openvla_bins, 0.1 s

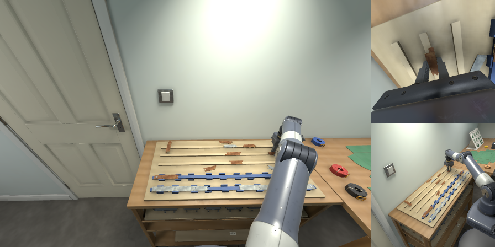R 551 180 836, 0 81 59, 2 59 -81, 23. Base. Camera 674, 0 -81 -59

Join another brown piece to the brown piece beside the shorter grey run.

128 125 126 128 128 128 38 128 128 128
